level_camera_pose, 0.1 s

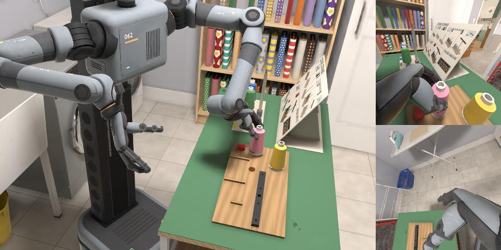R -72 624 839, 89 46 7, -27 64 -72, 96, tips 17 -13 122, 29 106 123, 6 107 125, -18 107 121. L 306 808 1219, 58 77 -26, -40 0 -92, 40, tips 17 -18 124, 26 -74 125, 6 -75 125, -13 -40 61. Base. Camera 916, 2 54 84, 100 -4 0
R482656460589546507473564428096t500500500i500500500m500500500r500500500 L577702555558577474460500408040t500500500i500500500m500500500r500500500 B500500500

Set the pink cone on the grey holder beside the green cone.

L577696562560577479468500405025t501483497i499508499m500509498r500499498
